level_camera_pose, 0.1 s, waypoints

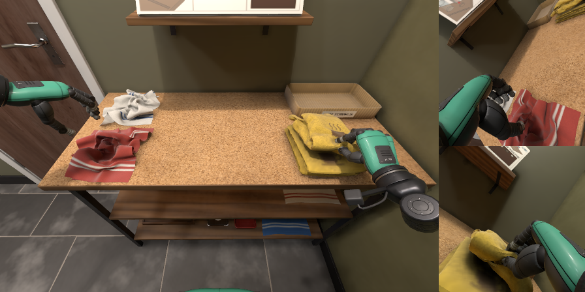R 335 358 343, -1 64 77, -1 -77 64, 0, tips 19 34 124, 21 49 125, 3 46 125, -13 47 122, -28 49 109. L -342 292 348, 11 98 14, -62 18 -76, 50, tips 15 -14 124, 21 -79 125, 4 -79 125, -13 -80 121, -28 -82 109. Base. Head 0 38. Camera 1256, 0 74 68, 100 0 0
R584589336499564577499423564000t500500500i500500500m500500500r500500500l500500500 L414573337511598514438518424050t500500500i500500500m500500500r500500500l500500500 B500500500 E500500

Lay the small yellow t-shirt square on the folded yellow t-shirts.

R583590334t500531486i497482491m503492496 L414573337511598514437518424050 E496500
